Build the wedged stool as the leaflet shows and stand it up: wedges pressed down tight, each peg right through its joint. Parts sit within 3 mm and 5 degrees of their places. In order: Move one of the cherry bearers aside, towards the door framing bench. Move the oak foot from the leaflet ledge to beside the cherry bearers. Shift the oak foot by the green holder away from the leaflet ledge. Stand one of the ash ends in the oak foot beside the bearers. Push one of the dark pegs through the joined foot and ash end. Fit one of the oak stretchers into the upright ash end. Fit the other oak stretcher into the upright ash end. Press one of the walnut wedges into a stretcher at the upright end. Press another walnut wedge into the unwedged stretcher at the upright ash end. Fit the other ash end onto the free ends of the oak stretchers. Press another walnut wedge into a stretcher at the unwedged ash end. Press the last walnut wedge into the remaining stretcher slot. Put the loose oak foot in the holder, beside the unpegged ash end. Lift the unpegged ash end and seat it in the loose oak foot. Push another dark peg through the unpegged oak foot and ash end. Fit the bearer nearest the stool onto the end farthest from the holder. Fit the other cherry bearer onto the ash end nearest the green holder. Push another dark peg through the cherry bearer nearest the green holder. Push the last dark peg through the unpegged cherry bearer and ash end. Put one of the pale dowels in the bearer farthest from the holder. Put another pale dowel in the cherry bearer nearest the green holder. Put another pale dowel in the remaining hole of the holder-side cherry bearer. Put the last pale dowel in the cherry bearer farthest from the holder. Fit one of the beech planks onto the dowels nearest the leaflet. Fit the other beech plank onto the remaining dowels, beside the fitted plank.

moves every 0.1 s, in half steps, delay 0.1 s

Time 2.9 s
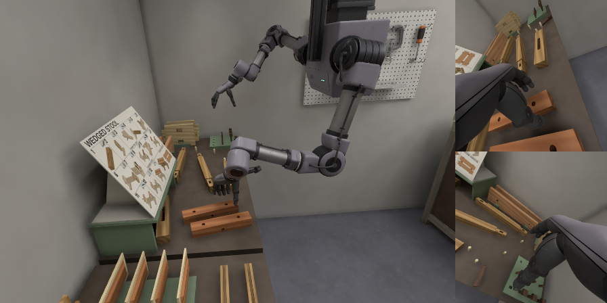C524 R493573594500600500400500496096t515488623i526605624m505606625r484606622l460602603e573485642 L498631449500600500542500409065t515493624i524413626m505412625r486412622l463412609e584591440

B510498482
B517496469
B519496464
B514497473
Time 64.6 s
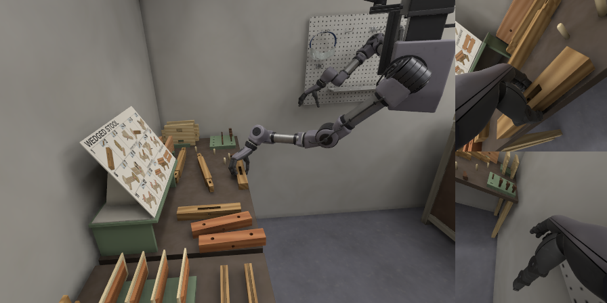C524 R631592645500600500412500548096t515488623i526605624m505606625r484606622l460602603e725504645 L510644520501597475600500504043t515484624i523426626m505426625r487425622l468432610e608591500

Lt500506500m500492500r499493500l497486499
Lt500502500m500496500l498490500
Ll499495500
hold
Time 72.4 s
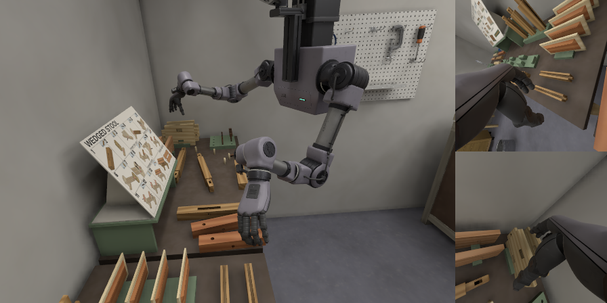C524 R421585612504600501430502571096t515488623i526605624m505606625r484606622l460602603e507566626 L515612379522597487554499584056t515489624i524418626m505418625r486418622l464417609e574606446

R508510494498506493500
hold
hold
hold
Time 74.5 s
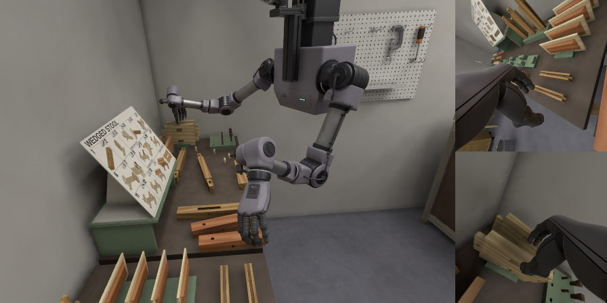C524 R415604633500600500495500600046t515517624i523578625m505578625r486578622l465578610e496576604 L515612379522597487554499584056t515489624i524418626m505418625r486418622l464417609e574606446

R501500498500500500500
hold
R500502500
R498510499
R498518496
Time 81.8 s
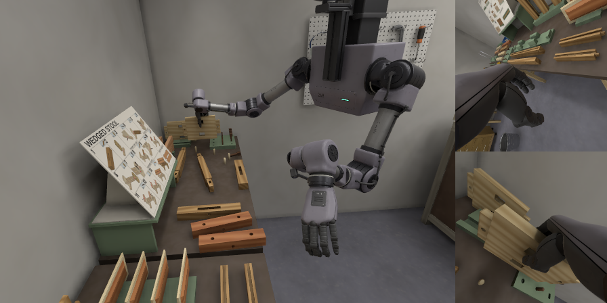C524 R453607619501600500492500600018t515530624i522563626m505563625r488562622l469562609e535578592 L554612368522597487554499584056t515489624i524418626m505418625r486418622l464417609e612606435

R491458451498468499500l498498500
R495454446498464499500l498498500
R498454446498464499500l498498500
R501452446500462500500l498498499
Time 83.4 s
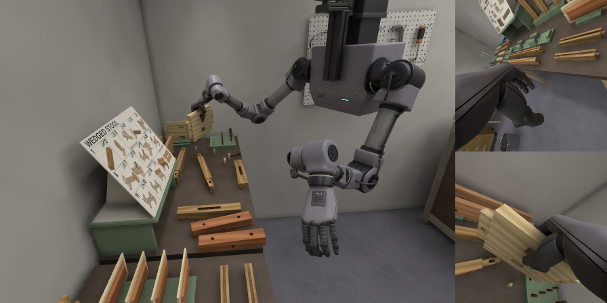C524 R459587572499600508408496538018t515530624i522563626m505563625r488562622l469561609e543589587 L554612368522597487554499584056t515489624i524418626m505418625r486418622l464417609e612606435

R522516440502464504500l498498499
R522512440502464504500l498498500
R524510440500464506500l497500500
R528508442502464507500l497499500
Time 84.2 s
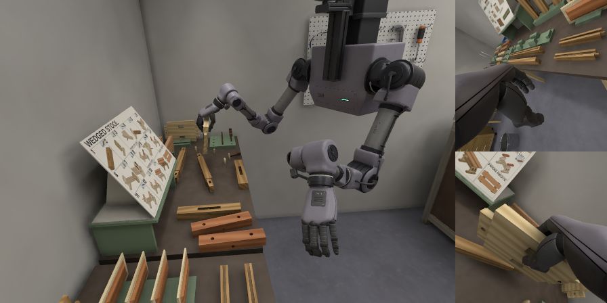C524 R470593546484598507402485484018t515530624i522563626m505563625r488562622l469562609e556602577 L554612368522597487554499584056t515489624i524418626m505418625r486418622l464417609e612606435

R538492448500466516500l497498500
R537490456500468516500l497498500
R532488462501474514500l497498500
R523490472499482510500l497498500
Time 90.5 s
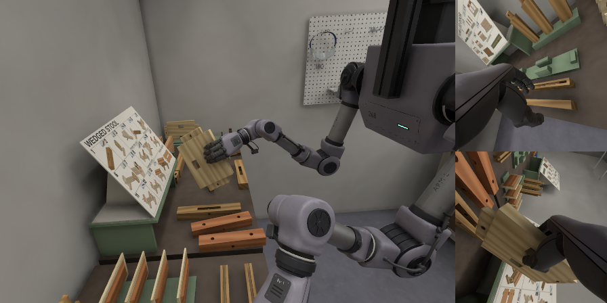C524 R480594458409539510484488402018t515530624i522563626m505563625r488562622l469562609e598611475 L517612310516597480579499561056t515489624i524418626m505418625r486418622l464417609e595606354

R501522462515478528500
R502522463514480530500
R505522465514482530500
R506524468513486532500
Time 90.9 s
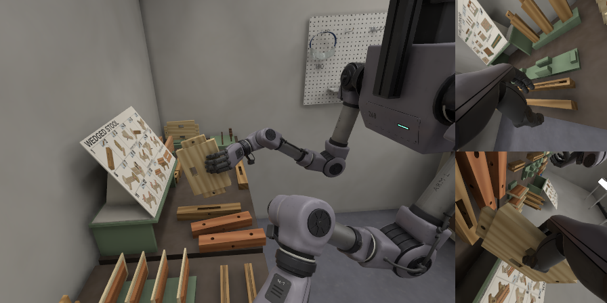C524 R480599449402518499500498400018t515530624i522563625m505563625r488562622l469562609e603612474 L517612310516597480579499561056t515489624i524418626m505418625r486418622l464417609e595606354

R506534474510490529500
R504538483508494522500
R502534494505496512500
R501524498
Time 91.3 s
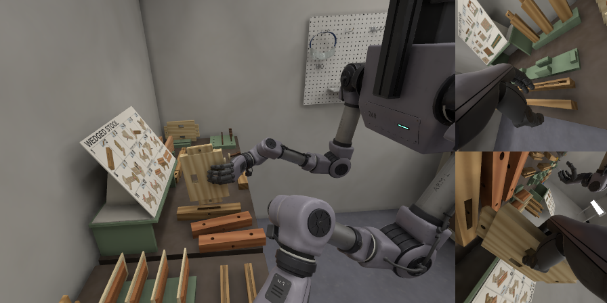C524 R481606445400502495505504400018t515530624i522563626m505563625r488562622l469562609e608613474 L517612310516597480579499561056t515489624i524418626m505418625r486418622l464417609e595606353

hold
hold
hold
hold
hold
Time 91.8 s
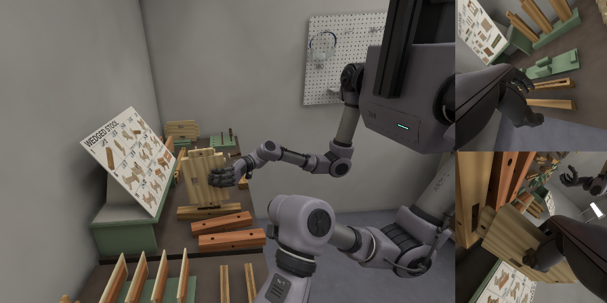C524 R481607445400502495506504400018t515530624i522563626m505563625r488562622l469562609e608613475 L517612310516597480579499561056t515489624i524418626m505418625r486418622l464417609e595606353

hold
R497498500
hold
R498496499
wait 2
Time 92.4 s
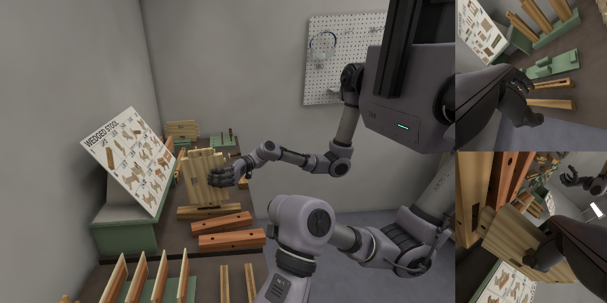C524 R481607445400502495506504400018t515530624i522563626m505563625r488562622l469562609e608613474 L517612310516597480579499561056t515489624i524418626m505418625r486418622l464417609e595606353

hold
R499502502500500503500
R499504502500500506500
R502506501499500507500
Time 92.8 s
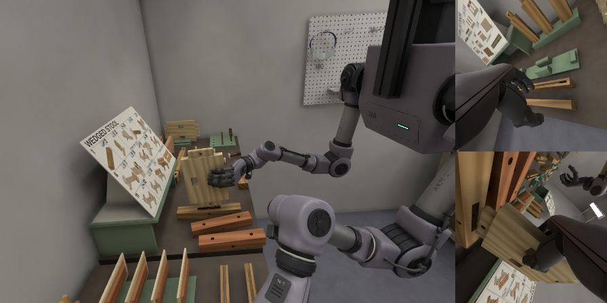C524 R481608445400501495505505400018t515530624i522563625m505563625r488562622l469562609e608613475 L517612310516597480579499561056t515489624i524418626m505418625r486418622l464417609e595606353

R502506501499500507500
R500508500499500507500t501531487m500491496l500499500
R500508500499500507500
R500504500500500506500
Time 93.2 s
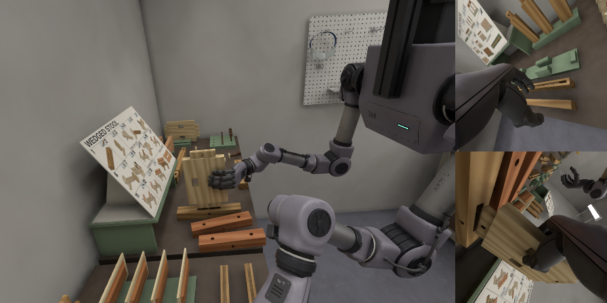C524 R481609445400495495505504400018t515530624i522563625m505563625r488562622l469562609e609613477 L517612310516597480579499561056t515489624i524418626m505418625r486418622l464417609e595606353

hold
R498502499
R498504499
R500506500
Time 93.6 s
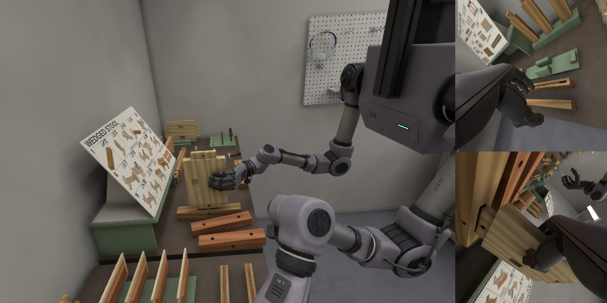C524 R481610445400494495505505400018t515530624i522563625m505563625r488562622l469562609e609613477 L517612310516597480579499561056t515489624i524418626m505418625r486418622l464417609e595606353

R499508502
R499510502
R499510502
R500508500
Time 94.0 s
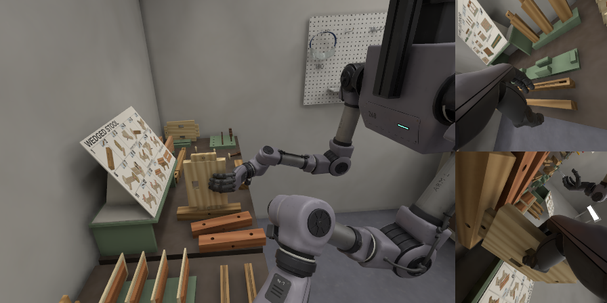C524 R481613445400494495505504400018t515530624i522563626m505563625r488562622l469562609e609613478 L517612310516597480579499561056t515489624i524418626m505418625r486418622l464417609e595606353

R498508499
R498510499
R499508502
R499508502
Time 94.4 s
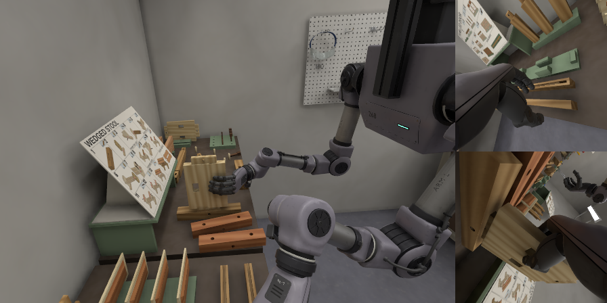C524 R481615445400494495505504400018t515530624i522563625m505563625r488562622l469562609e609613478 L517612310516597480579499561056t515489624i524418626m505418625r486418622l464417609e595606353

R500510500
R498508499
R500506500
R499502502
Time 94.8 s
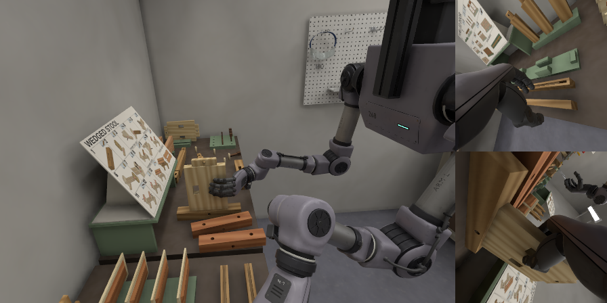C524 R481617445400494495505504400018t515530624i522563625m505563625r488562622l469562609e609613478 L517612310516597480579499561056t515489624i524418626m505418625r486418622l464417609e595606353

hold
hold
R500498500
hold
hold
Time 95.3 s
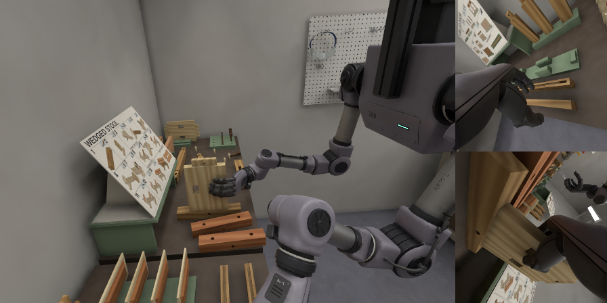C524 R481617445400494495505504400018t515530624i522563626m505563625r488563622l469562609e609613478 L517612310516597480579499561056t515489624i524418626m505418625r486418622l464417609e595606353

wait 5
R500500500t501524492i499487496m500493497r500497499
Rt500508498i500496499m500498499r500499500
Rt500499500i500501500m500501500r500501500l500501500
hold
Ri500501500m500501500r500501500l500501500
Rt500500499m500501500r500501500l500502500
Rt500498500i500503500m500503500r500503500l499503500
Rt500494500i501506500m500506500r499506500l499507500
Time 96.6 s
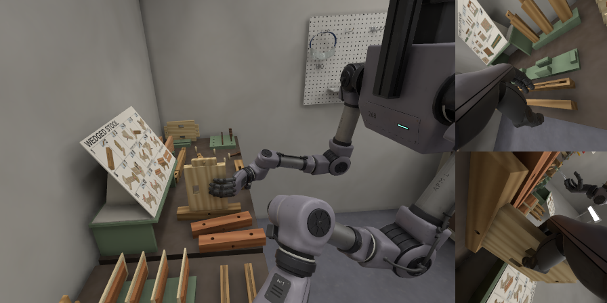C524 R481617445400494495505505400024t515527624i522566626m505566625r488565622l468565609e609613478 L517612310516597480579499561056t515489624i524418626m505418625r486418622l464417609e595606353

Rt500492500i501507500m500507500r499508500l498508500
Rt500495500
Ri500502500m500502500
Rt500501500
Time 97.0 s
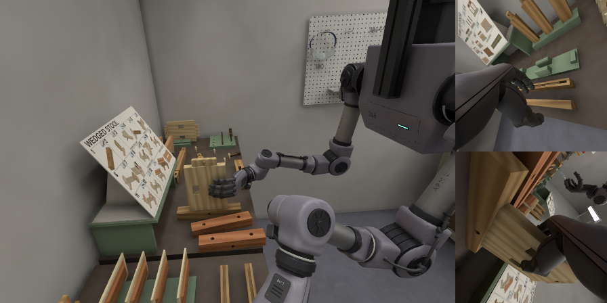C524 R481617445400494495505505400036t515521624i523573626m505573625r487573622l467573609e609613478 L517612310516597480579499561056t515489624i524418626m505418625r486418622l464417609e595606353

Rt500501500
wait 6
Li500498500m500501500
R500502500 Lt500505501i501493501m500511495r501506498l500501500
Lt499513501i501485501m500530480r502527487l504517498
Lt500519499i502482499m500534462r503538468l508539484
Lt500517498i501486498m500524460r502533456l508541463
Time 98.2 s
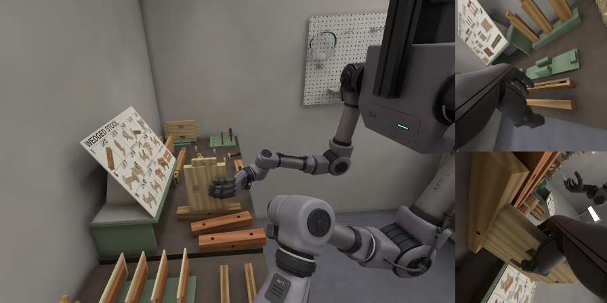C524 R481617445400494495505505400036t515521624i523573626m505573625r487573622l467573609e609613478 L517612310516597480579499561060t515499625i525406627m505441612r488437613l467429609e595606353

Lr500515461l504525457
Lm500503490r500503478
Lm500500494l500500488
Lr500500497l500500495
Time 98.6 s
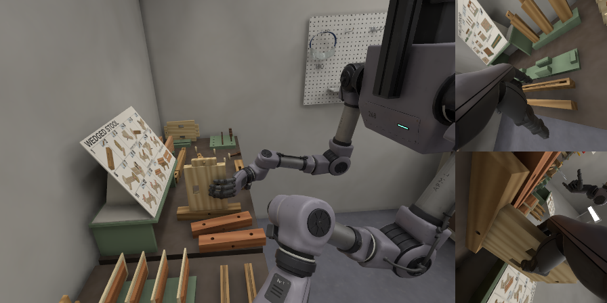C524 R481617445400494495505505400036t515521624i523573626m505573625r487573622l467573609e609613478 L517612310516597480579499561069t515512623i526397625m505457578r489460568l473464564e595606353

Ll500499497
Lr500500499l500499498
Lt500497501i500499500
R507500501 L497494503502500501500t500492501i500503500
R516502500 L493486505506502502500t500489501i499507500
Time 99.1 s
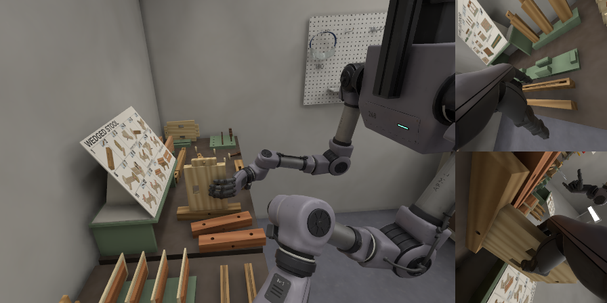C524 R481617445400494495505505400036t515521624i523573626m505573625r487573622l467573609e610613478 L517612311516597480579499561068t515510624i526397625m505456574r489460566l473463560e594606354

R533504501 L487468513513504506500t500488500i499509500
R551504504 L482448519521506510500t500489496i499510500
R569504505 L477432528526510509500t500489491i499510495
R574504505 L477424533528514510500t500490487i499510490
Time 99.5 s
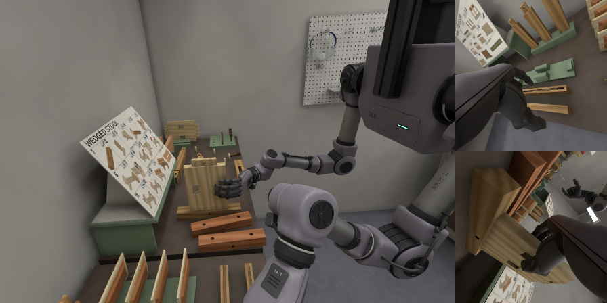C524 R491618446400494495505505400036t515521624i523573626m505573625r487573622l467573609e620613480 L513603314511599491581496558046t515494622i524410625m505456574r489460566l473463560e588602350

R571494502500498500500 L474426541529514512500t500490488i499509487
R564480499499496502500 L469436552529514512500t500490492i499509489
R544454498 L463450563531512513500t500490497i499509494
R519426495500496503500 L459462570531510513500t500493499i499510498
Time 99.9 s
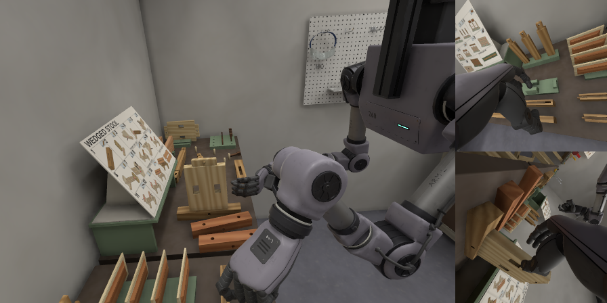C524 R505615446400494493507504400036t515521624i523573626m505573625r487573622l467573609e633611481 L507588325502599512588492548026t515481609i524424611m505456574r489460566l473463560e579596348

R504408495 L458466575531508513500i499510500
R496398502500500500500 L459462580532508511500i499505500
R491402505 L464462577531508510500i500504500
R479410503500504500500 L469462571529508509500t500499500
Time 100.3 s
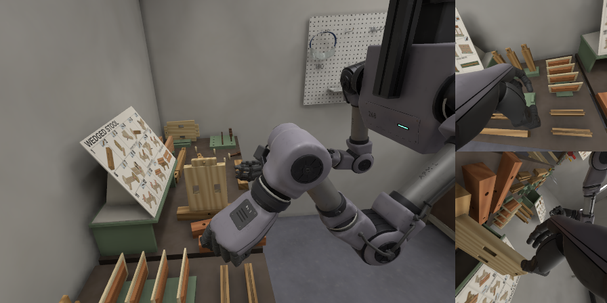C524 R506595446401494492508505400036t515521624i523573626m505573625r487573622l467573609e630612477 L498580343495593535591490540015t515475608i523434610m505456574r489460566l473463560e573592355

R473432504500504500500 L477468556525508508500t500498500
R476452501 L484476538516506506500
R486476501 L493488520507502504500t500498499i500503498m500500499r500500499l500500499
Lt500499500i500500499m500501500r500499500l500500499
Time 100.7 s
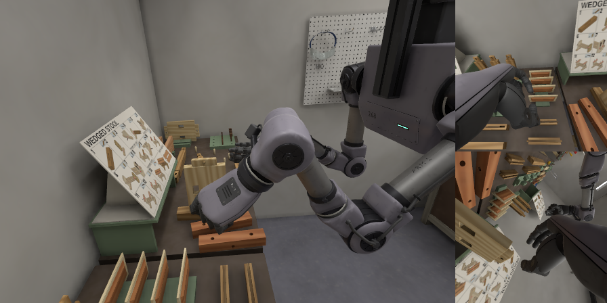C524 R501582446400494494506505400036t515521624i523573626m505573625r487573622l467573609e621613473 L493573355493587549594489533012t515474608i522436610m505456574r489460566l473462560e570590358

Li500501500m500501500
Lt500499501i500498501m500500501l500500501
Lt500499500l500500501
Li500499500r500501500
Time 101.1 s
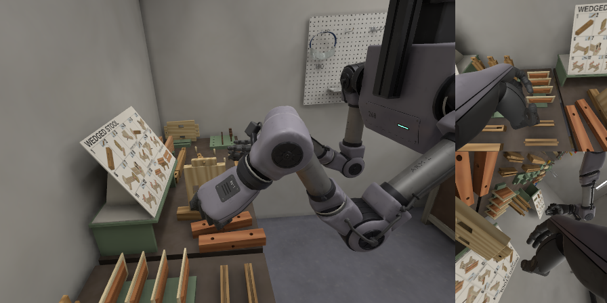C524 R501581446400494494506505400036t515521624i523573626m505573625r487573622l467573609e621613473 L493573355493587549594489533010t516472608i522435609m505457575r489460566l473462560e570590358

hold
L502502501
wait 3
B500498499
B500493496
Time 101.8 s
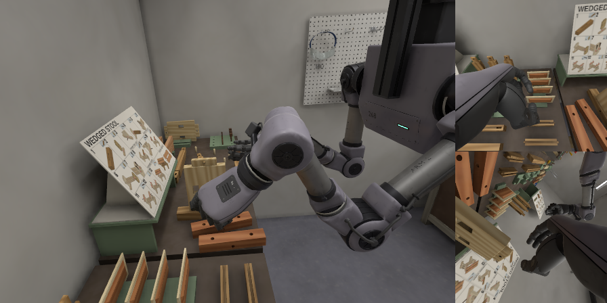C524 R501581446400494494506505400036t515521624i523573626m505573625r487573622l467573609e621613473 L493573355493587549594489533010t516472608i522435609m505457575r489460566l473462560e570590358

L499500502 B501485492
B501477488
B501470484
B502464481
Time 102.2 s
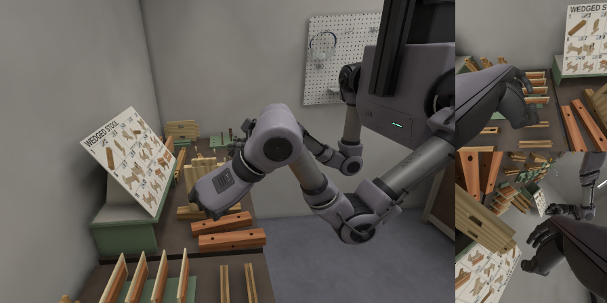C524 R501581458400494497503505400036t515521624i523573626m505573625r487573622l467573609e621613483 L490573367494587550595489531010t516472608i522435609m505457575r489460566l473462560e567590370

B502458478
B502451474
B501446471
B501442468
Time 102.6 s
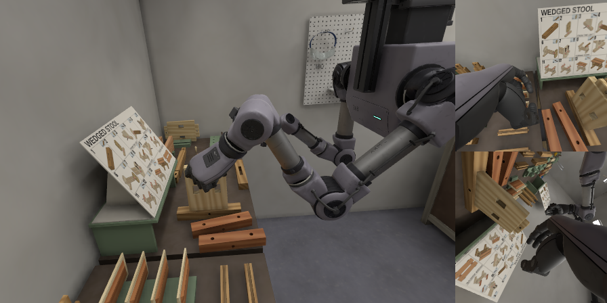C524 R501581486400494504496505400036t515521624i523573626m505573625r487573622l467573609e624613504 L484573396498587550596489524010t516472608i522435609m505457575r489460566l473462560e561590395

B501438466
B502434465
B502432464
B502432463
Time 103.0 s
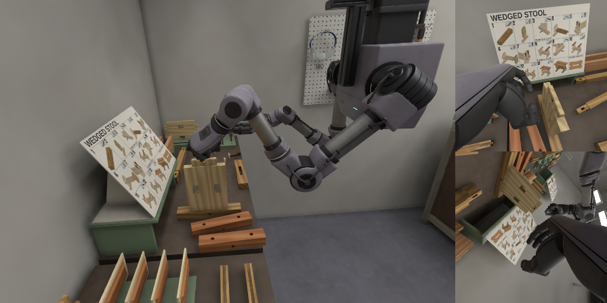C524 R506581528401494514486505401036t515521624i523573626m505573625r487573622l467573609e630613533 L479573440503587550598489514010t516472608i522435609m505457575r489460566l473462560e555590432

R501500498498502499500 B501430462
R500500500 L502500501 B501429462
R502500501500500500500 B502431463
B502431463
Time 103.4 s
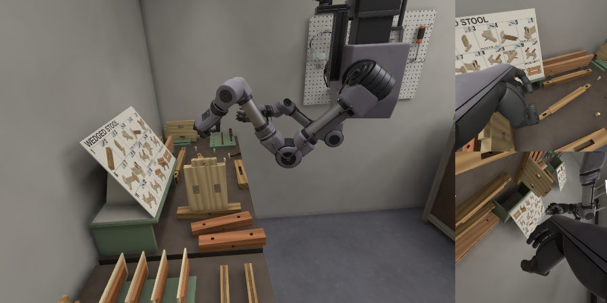C524 R517581573404494526474504404036t515521624i523573626m505573625r487573622l467573609e640613563 L480573489509587549599489502010t516472608i522435609m505457575r489460566l473462560e554590472

R500500500 B501433464
B501436466
L501500498501500498500 B502441468
B502445470
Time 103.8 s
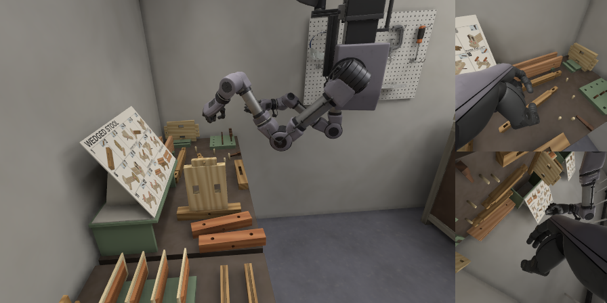C524 R531581613407494536464504407036t515521624i523573626m505573625r487573622l467573609e652613590 L486574534514587548599489491010t516472608i522435609m505457575r489460566l473462560e557590508

L498500499 B502449473
B501454476
B501460479
B501467482
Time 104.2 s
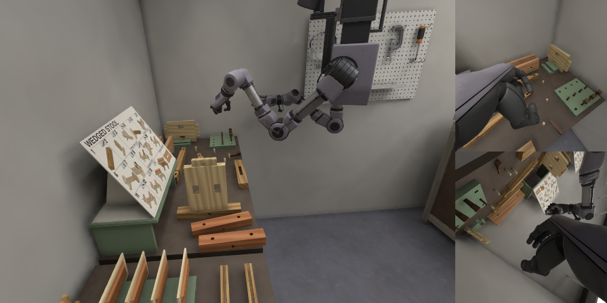C524 R544581643410494544456504410036t515521624i523573626m505573625r487573622l467573609e663613608 L493573567518586547598488483010t516472608i522435609m505457575r489460566l473462560e562590534

B501474486
B501481490
B501489494
hold
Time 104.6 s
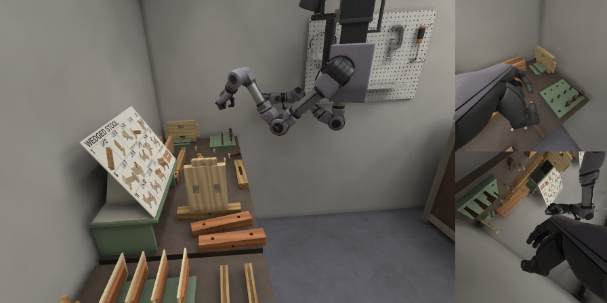C524 R552581656412494547453504412036t515521624i523573626m505573625r487573622l467573609e668613616 L497574583520586546597488479010t516472608i522435609m505457575r489460566l473462560e564590545

hold
hold
hold
hold
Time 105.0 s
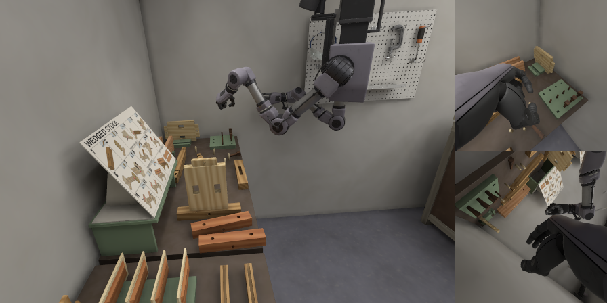C524 R552581656412494547452504412036t515521624i523573626m505573625r487573622l467573609e667613616 L497573583520586546597488479010t516472608i522435609m505457575r489460566l473462560e564590545

L494510508501502498500
L485524518504502498500
L473544535508504499500
L466564547513506497500
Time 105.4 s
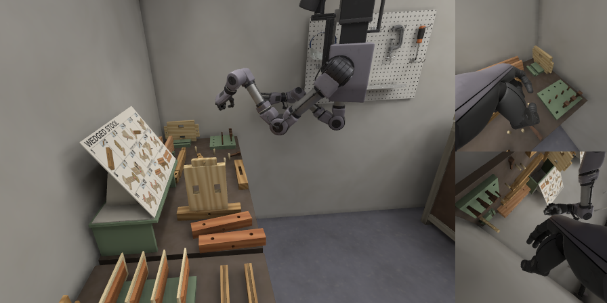C524 R552581656412494547452504412036t515521624i523573626m505573625r487573622l467573609e667613616 L495577586522585548597488478010t516472608i522435609m505457575r489460566l473462560e565591545

L464578553514504496500
L465588554514502496500
L472592552515500494500
L476598548517498496500
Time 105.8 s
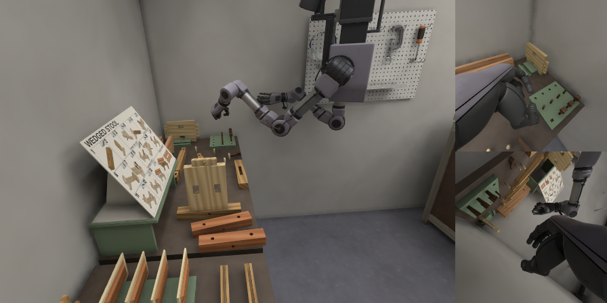C524 R552581657412494547452504412036t515521624i523573626m505573625r487573622l467573609e667613616 L487594598527579555595487473010t516472608i522435609m505457575r489460566l473462560e567592545

L478602542517496496500
L485604537515494494500
L491604529512492495500
L496596520510492498500
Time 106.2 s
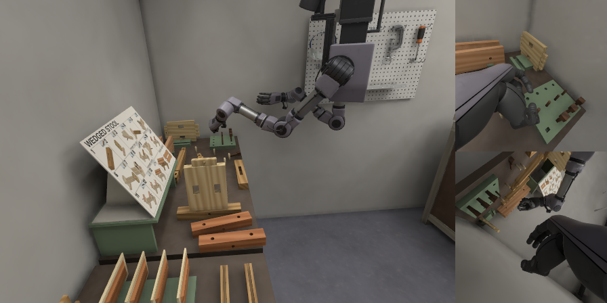C524 R552581657412494547452504412036t515521624i523573626m505573625r487573622l467573609e667613616 L483616607529571564595485473010t516472608i522435609m505457575r489460566l473462560e569594544

L497574510506496500500
L499548504503498500500
L499522502
L500508500
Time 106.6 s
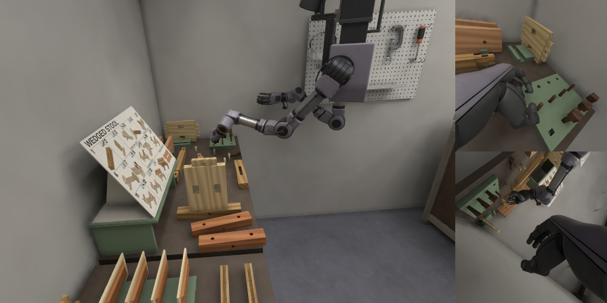C524 R552581657412494547452504412036t515521624i523573626m505573625r487573622l467573609e667613616 L483630610529568568596485475010t516472608i522435609m505457575r489460566l473462560e570595544

hold
hold
hold
L503506505503498500500
L507514511506498502500
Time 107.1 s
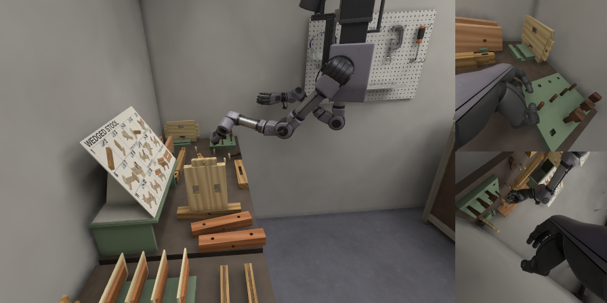C524 R552581657412494547452504412036t515521624i523573626m505573625r487573622l467573609e667613616 L483630610528568568596485476010t516472608i522435609m505457575r489460566l473462560e571595544

L509524521
L511528527504500501500
L510524529
L508520522
